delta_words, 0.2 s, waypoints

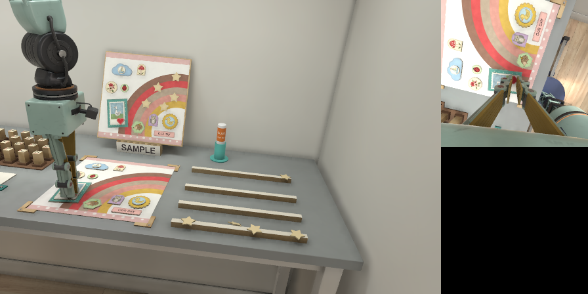R -359 426 666, 0 100 0, 4 0 -100, 13. Camera 464, 3 39 92, 100 -8 0

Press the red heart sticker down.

R down 2 tipaway 0
